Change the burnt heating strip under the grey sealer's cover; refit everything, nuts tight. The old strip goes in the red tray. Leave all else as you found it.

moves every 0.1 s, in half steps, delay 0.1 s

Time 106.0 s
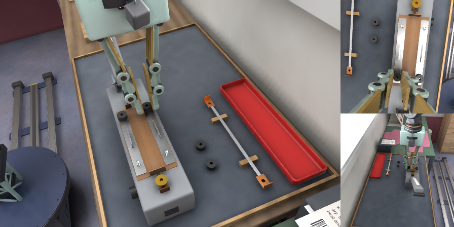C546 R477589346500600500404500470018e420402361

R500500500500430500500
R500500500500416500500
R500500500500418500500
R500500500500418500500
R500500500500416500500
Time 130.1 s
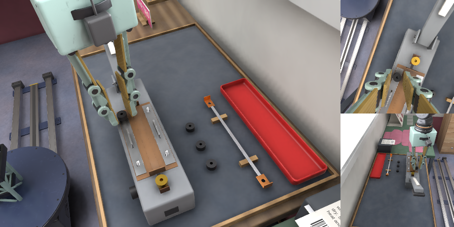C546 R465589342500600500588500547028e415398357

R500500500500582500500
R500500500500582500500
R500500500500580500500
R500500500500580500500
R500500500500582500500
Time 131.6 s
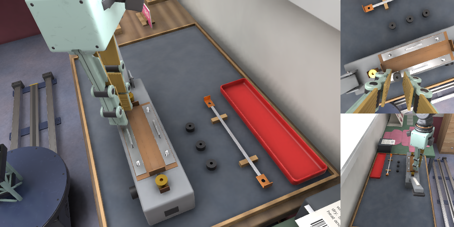C546 R465589341500600500479500402028e415398357

R500500500500582500500
R500500500500582500500
R500498500500582500500
R502500499500580500500
R501500502500580500500
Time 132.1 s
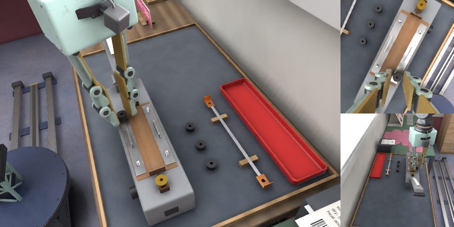C546 R465589341500600500418500443028e415398357

R500500500500582500500
R500500500500582500500
R500500500500580500500
R500500500500582500500
R500500500500582500500
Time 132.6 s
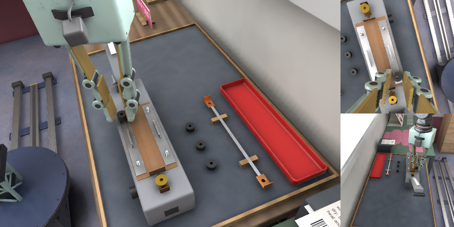C546 R465589341500600500401500514028e415398357

R500500500500582500500
R500500500500580500500
R500500500500580500500
R500500500500582500500
R500500500500582500500
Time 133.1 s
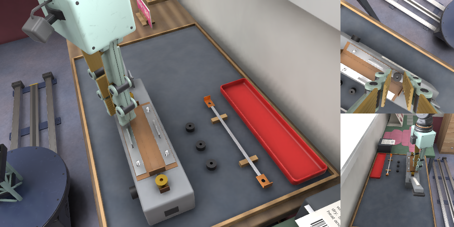C546 R465589341500600500438500578028e415398357

R500500500500572500500
R500500500500540500500
R500500500500512500500
hold
R500500500500500500472
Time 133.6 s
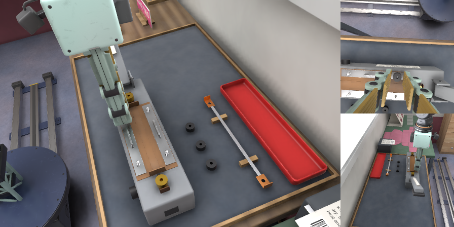C546 R465589341500600500475500597028e415398357

hold
hold
hold
hold
hold
R500500500500466500500
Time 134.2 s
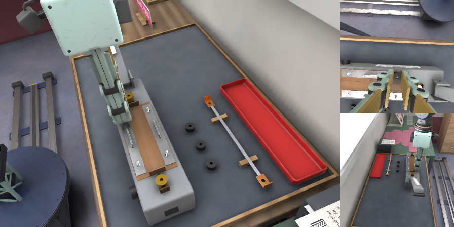C546 R465589341500600500475500597018e415398357

R500500500500432500500
R500500500500418500500
R500500500500418500500
R500500500500420500500
R500500500500420500500
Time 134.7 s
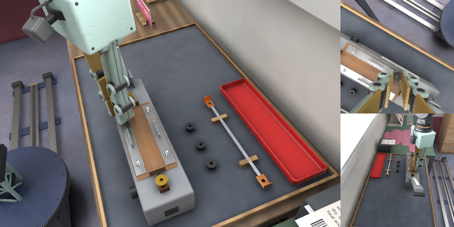C546 R465589341500600500428500569018e415398357

R500500500500418500500
R500500500500418500500
R500500500500418500500
R500500500500418500500
R500500500500420500500
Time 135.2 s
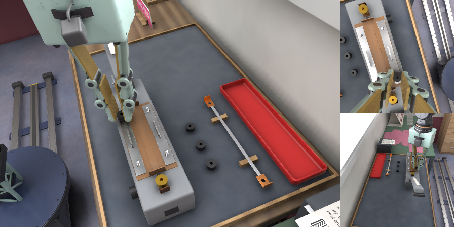C546 R465589342500600500400500501018e415398357

R500500500500420500500
R500500500500418500500
R500500500500418500500
R500500500500418500500
R500500500500418500500
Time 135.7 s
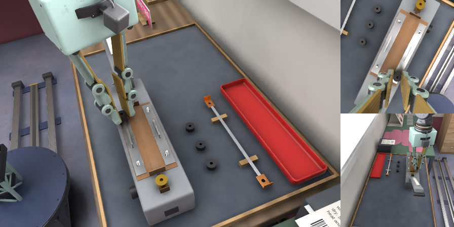C546 R465589342500600500426500433018e415398357

R500500500500418500500
R500500500500418500500
R500500500500420500500
R500500500500420500500
R500500500500418500500
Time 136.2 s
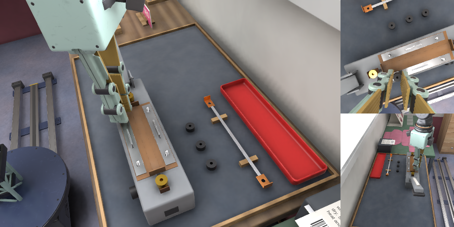C546 R465589342500600500492500400018e415398357

R500500500500418500500
R500500500500418500500
R500500500500418500500
R500500500500418500500
R500500500500420500500
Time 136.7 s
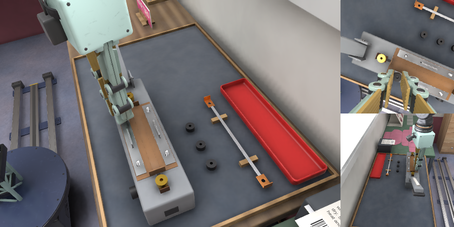C546 R465589341500600500563500422018e415398357

R500500500500420500500
R500500500500418500500
R500500500500418500500
R500500500500418500500
R500500500500418500500
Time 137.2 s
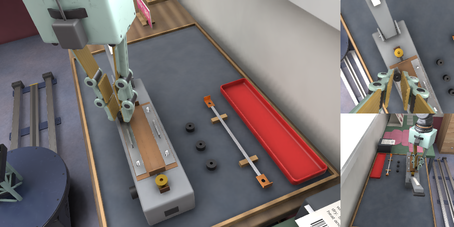C546 R465589341500600500599500487018e415398357

R500500500500420500500
R500500500500420500500
R500500500500418500500
R500500500500418500500
R500500500500418500510
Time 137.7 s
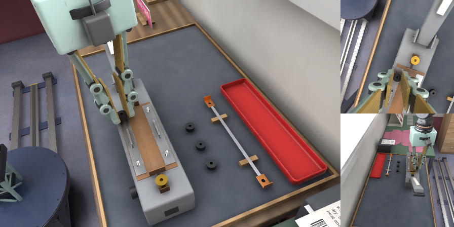C546 R465589341500600500581500558018e415398357

R500500500500440500509
R500500500500472500500
hold
hold
R500500500500522500500
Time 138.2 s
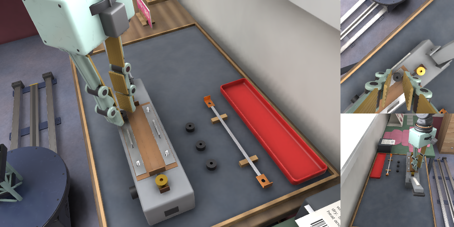C546 R465589341500600500550500587027e415398357

R500500500500554500500
R500500500500576500500
R500500500500582500500
R500500500500582500500
R500500500500582500500
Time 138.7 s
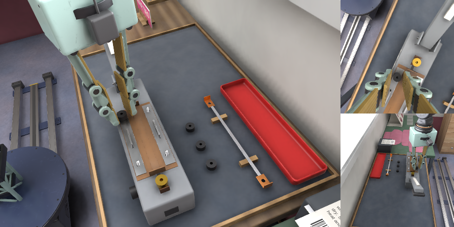C546 R465589341500600500584500554027e415398357

R500500500500582500500
R500498500500582500500
R500498500500580500500
R500500500500580500500
R500502500500582500500
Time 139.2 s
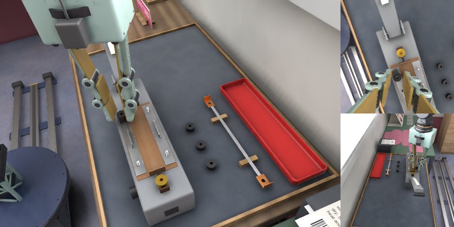C546 R465588341500600500599500488027e415398357

R500500500500582500500
R500500500500582500500
R500500500500582500500
R500500500500582500500
R500500500500580500500
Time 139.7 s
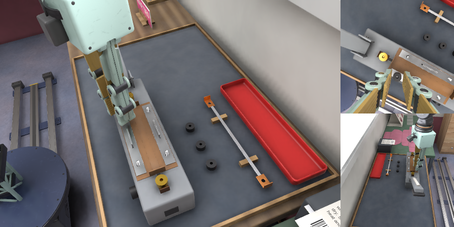C546 R465589341500600500558500419027e415398357

R501500502500580500500
R501500502501582502500
R500500500500582500500
R499500498500582500500
R500500500500580500500
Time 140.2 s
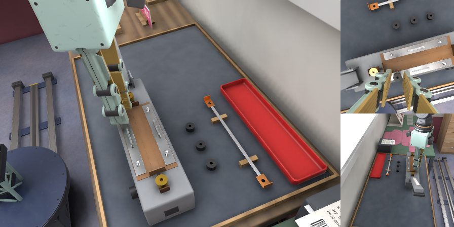C546 R465589341500600500487500401027e415398357

R500500500500580500500
R500500500500582500500
R500500500500582500500
R500500500500582500500
R500500500500580500500
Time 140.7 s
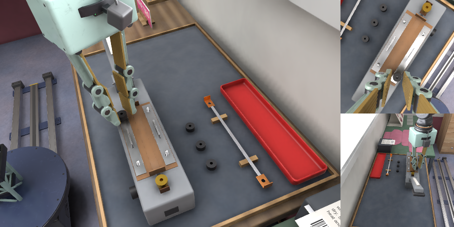C546 R465589341500600500422500437027e415398357

R500500500500560500500
R500500500500528500500
hold
R500500500500500500473
hold
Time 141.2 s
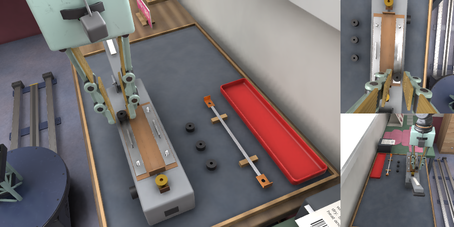C546 R465589341500600500403500475027e415398357

hold
hold
hold
hold
R500500500500464500500
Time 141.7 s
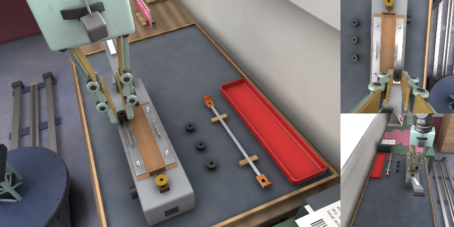C546 R465589341500600500403500475018e415398357

R500500500500430500500
R500498500500416500500
R500500500500418500500
R500500500500418500500
R500500500500416500500
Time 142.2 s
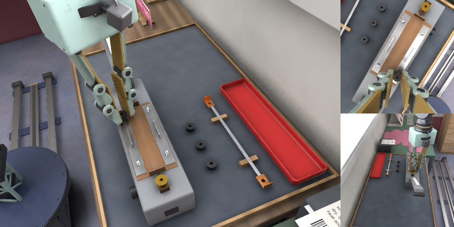C546 R465589341500600500431500427018e415398357

R500498500500416500500
R500498500500416500500
R500500500500418500500
R500500500500418500500
R500500500500416500500
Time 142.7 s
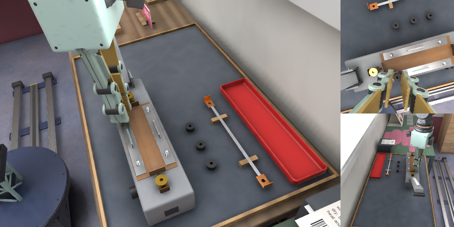C546 R465589342500600500501500400018e415398357

R500500500500416500500
R500498500500418500500
R500500500500416500500
R500500500500416500500
R500500500500418500500
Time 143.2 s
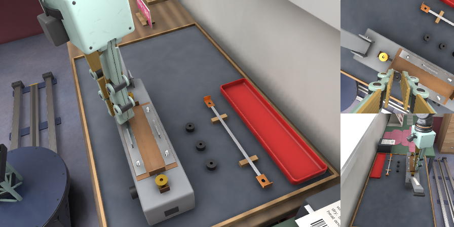C546 R465589342500600500571500429018e415398357

R500500500500418500500
R500500500500416500500
R500500500500416500500
R500498500500418500500
R500498500500418500500
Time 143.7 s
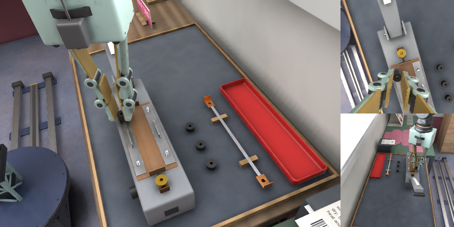C546 R465589342500600500600500499018e415398357

R500500500500416500500
R500502500500416500500
R500500500500438500500
R500498500500472500500
R500496500
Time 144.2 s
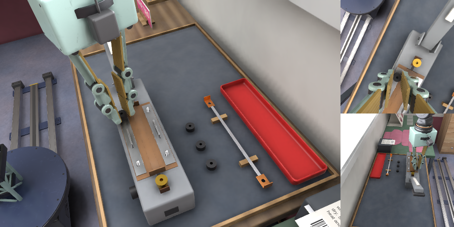C546 R465589342500600500576500565018e415398357

hold
R500498500
hold
hold
R500488500
R500478500500502500500
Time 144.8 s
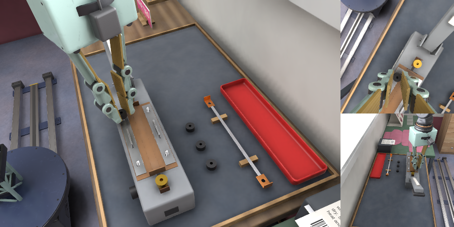C546 R465588342500600500575500567018e414398357

R501476502500516500500
R510482505500534500500
R524490513500552500500
R539496521500564500500
R546502526501572502500
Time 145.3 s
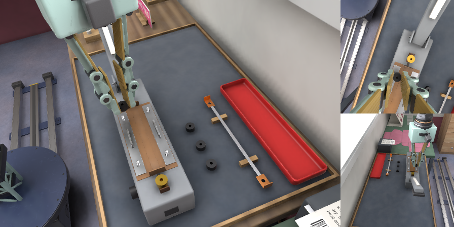C546 R467583343500600500588499548018e412395359

R549500524500574500500
R548500525499574498500
R549502527501574497500
R549500527501576497500
R549500527501578497500
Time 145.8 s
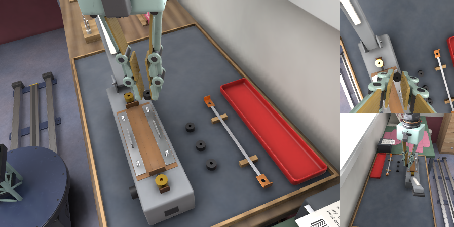C546 R480583349499600500598501482018e418399364

R546504526502578499500
R543510521501578497500
R535518519501578497500
R523528514499580498500
R516540507499580498500
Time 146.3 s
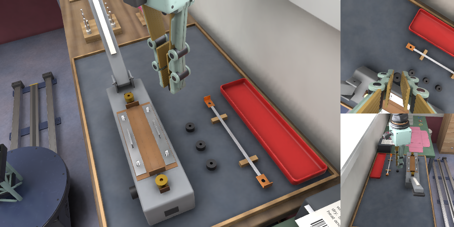C546 R491585356499600500562500421018e424404368

R508550502501578497500
R501554502501578497500
R500556500501578497500
R500548500500568500500
R500542500500556500500
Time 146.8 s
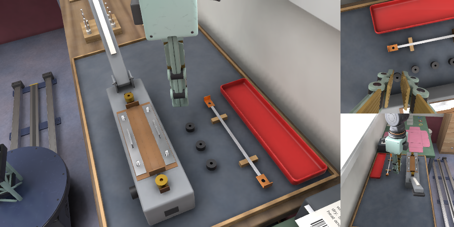C546 R493598357500600500494500400018e432413368

R498530501499536498500
R500522500499516498500
R500510500
hold
hold
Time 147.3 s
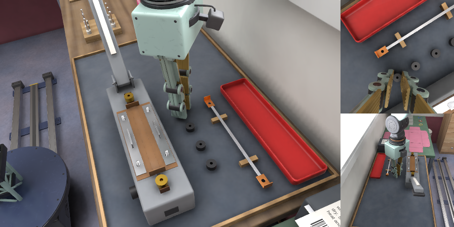C546 R493605357500600500466500406018e436418367

hold
hold
R500500500500500500510
R500500500500500500509
hold
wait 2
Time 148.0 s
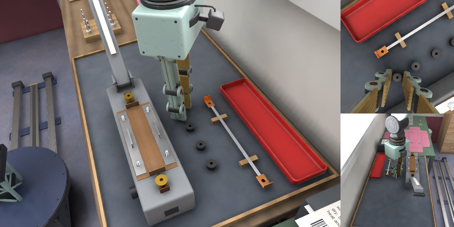C546 R493605357500600500466500406027e436418367

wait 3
R500488500
R500476500500498500500
R500470500500488500500
R500470500500472500491
R500464500500452500500
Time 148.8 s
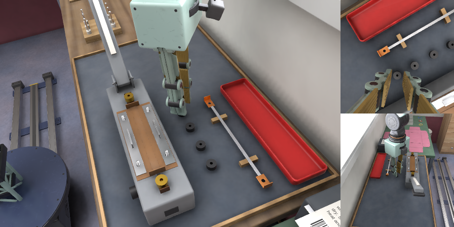C546 R493601357500600500472500404027e434415367

R500452500500434500500
R500448500501426502500
R498450497501426502500
R498456492500426500500
R492462486500426500500
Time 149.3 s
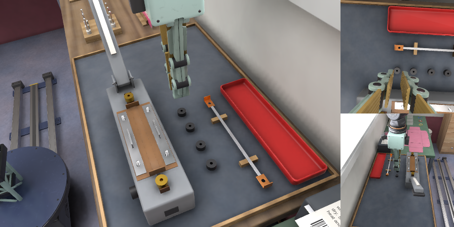C546 R493590356500600500526500403018e427408368

R491472477498424501500
R486480469499424503500
R483490464501426502500
R480496456500426500500
R478498452500426500500
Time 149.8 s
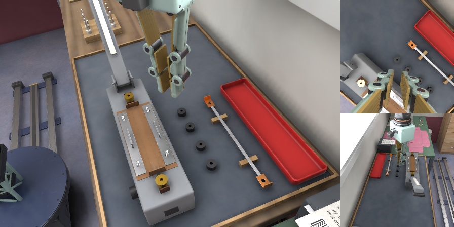C546 R490583349500600500585500448018e422403365

R478500452498424501500
R477500451498424501500
R476500453498426501500
R480500459498436501500
R484502465498448501500
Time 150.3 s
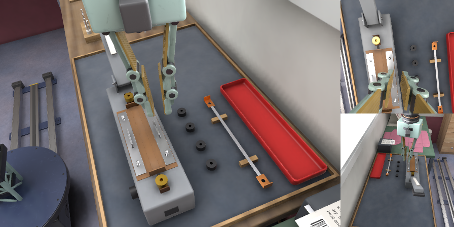C546 R484582337500600500600500508018e418402357

R491506477498468501500
R497512490500486500500
hold
hold
R500498500
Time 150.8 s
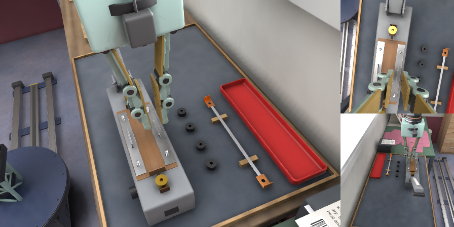C546 R482584332500600501594500534018e418402353

hold
hold
hold
R500516500
R500530500
R502534499
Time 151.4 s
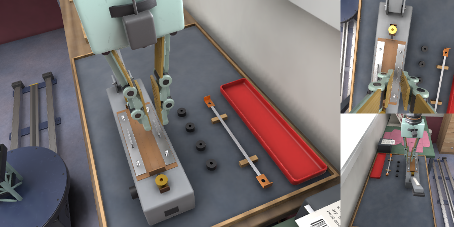C546 R482586332500600500594500534018e419403353

R500526500
R500514500
hold
hold
R500498500500500500482
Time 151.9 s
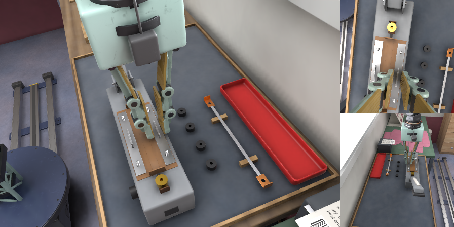C546 R482591332500600500594500533018e422407352

R500500500
hold
hold
hold
hold
hold
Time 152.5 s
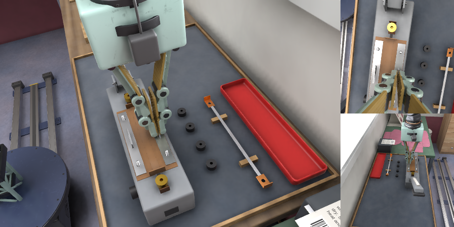C546 R482591332500600500594500533002e422406352

hold
R500492500
R500486500
R500486500
hold
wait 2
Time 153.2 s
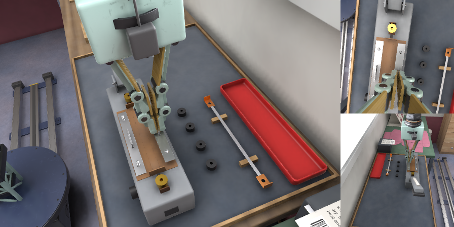C546 R482589332500600500594500533002e421405352

R500488500
R501476502
R505464504
R512466509
R532476523
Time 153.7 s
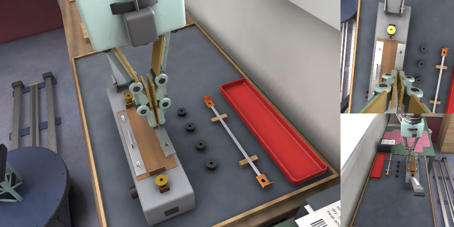C546 R483583333500600500594500533002e418402353

R555490537498500501500
R572500553
R580500566
R568502581
R548502595
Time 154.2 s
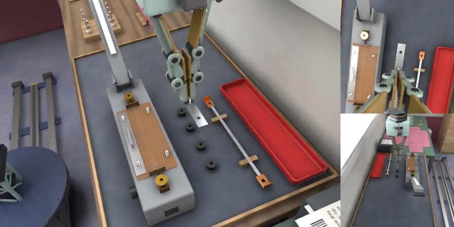C546 R499581345498600499594502533002e424406362

R514500604
R490498607
R471500606
R466500607
R464500606
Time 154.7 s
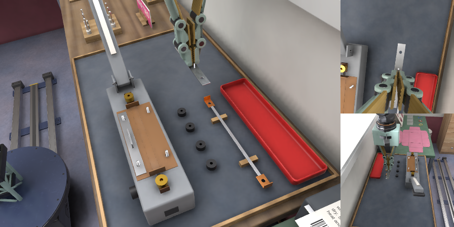C546 R499581373500600498594500533002e426405379

R463500604
R466504595
R471512583
R479534557
R487558533
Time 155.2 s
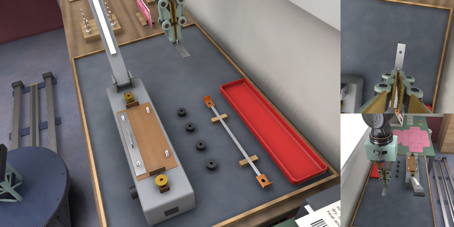C546 R491583397500600498594500533002e423402395

R497580514
R498588504
R500576500
R499554498
R499534498501498497500
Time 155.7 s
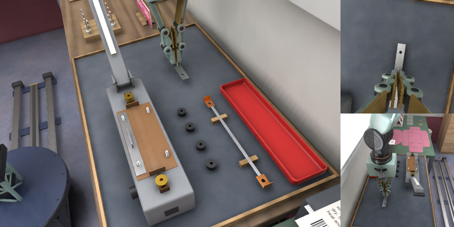C546 R490603400499600500594501533002e434414397

R500522500
hold
R498502501
hold
hold
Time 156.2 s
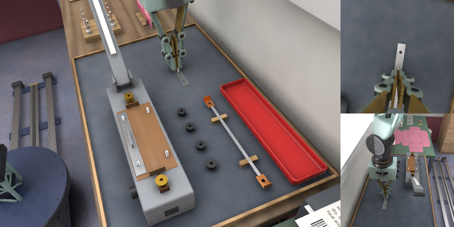C546 R490607400500600500594500534002e437417397

R500500500
hold
R500500500500500500512
hold
hold
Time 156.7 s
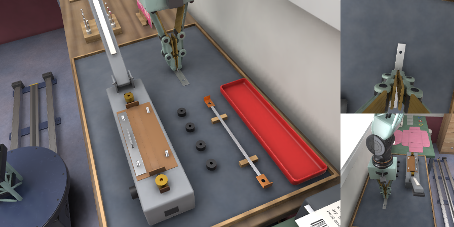C546 R490607400500600500594500534006e437417397

hold
hold
hold
R500484500
R500464500
R500438500
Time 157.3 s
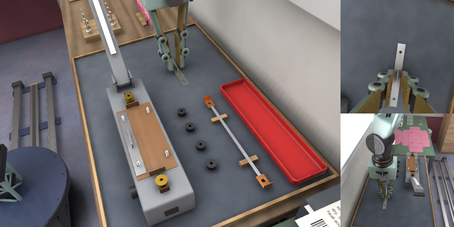C546 R490605400500600500594500534018e436416397

R502426499
R503418493
R506422482
R512446462
R520468441
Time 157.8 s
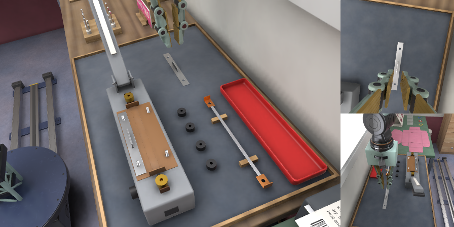C546 R491585398501600500594499534018e425404396

R527488418
R532496406
R532500399
R532502399
R528500399
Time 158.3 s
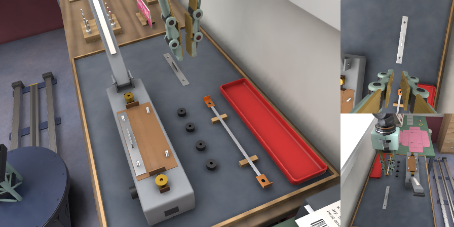C546 R498582375499600501594500534018e426404382

R522502398
R503500397
R482500401
R455500410
R436502422
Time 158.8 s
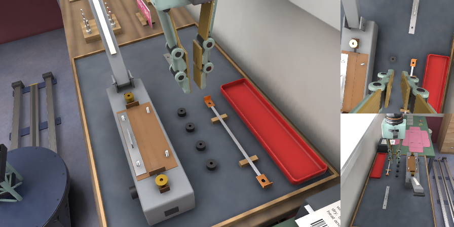C546 R499582349500600501594500534018e426407365

R420500434
R414498442
R413498450
R420500457
R435502467
